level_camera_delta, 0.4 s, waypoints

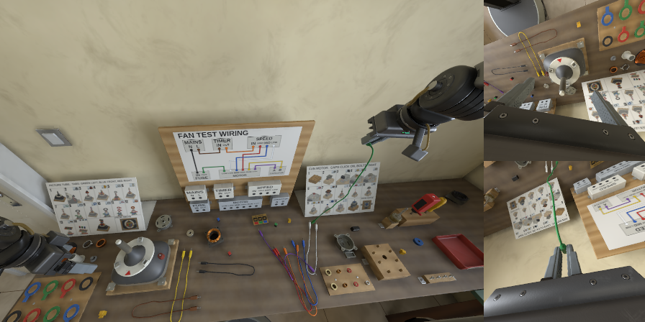R 374 270 393, 2 83 56, -100 -1 6, 11. L -468 513 157, 9 98 18, -91 0 42, 110. Base. Camera 865, 0 67 75, 100 0 0

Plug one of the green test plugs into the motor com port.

R500500500500500500489 L500500500 B500500500
